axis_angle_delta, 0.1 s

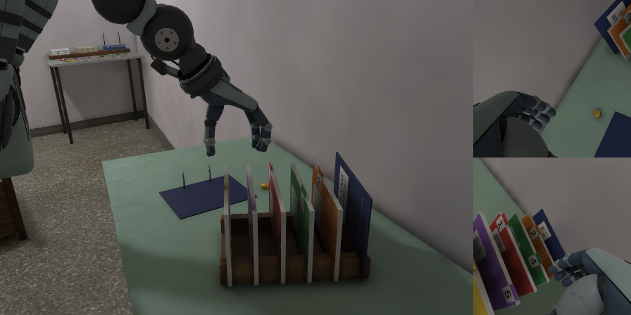R 427 -370 274, -2 0 -100, 100 -9 -2, 65, tips 13 0 104, 18 78 105, 3 79 105, -10 79 102. L 543 -1 278, 0 1 -100, -96 27 0, 65, tips 13 0 104, 18 -78 105, 3 -79 105, -10 -79 102. Base. Camera 171 -893 488, 41 83 -37, 89 -46 -4

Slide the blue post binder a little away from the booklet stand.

right position: 0.7 0.4 -0.6; rotation: 0.05 0.21 -0.98 2.6; gripper: 4.6; thumb: 0.0 1.1 0.0; index: 0.0 -1.0 0.0; middle: 0.0 -1.1 0.0; ring: 0.0 -1.1 0.0
left position: -1.1 0.8 -1.8; rotation: -0.03 0.01 -1.00 8.6; gripper: 6.1; thumb: 0.0 -0.5 0.0; index: 0.0 0.2 0.0; middle: 0.0 0.2 0.0; ring: 0.0 0.6 0.0
base: 0.0 0.0 0.0
